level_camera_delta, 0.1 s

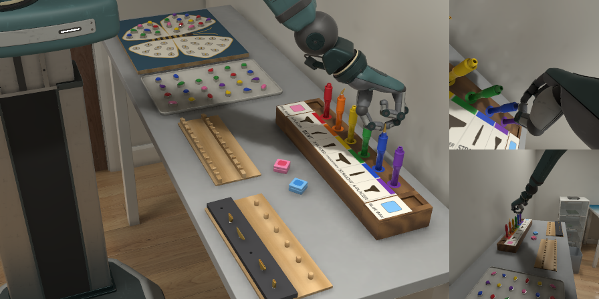R 299 614 996, 17 94 -30, 97 -11 21, 0, tips 17 36 106, 19 52 108, 6 45 62. Base. Camera 747, 0 55 84, 100 1 0

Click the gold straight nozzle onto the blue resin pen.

R500500500500500500508t500493502i499510500m500500502 B500500500
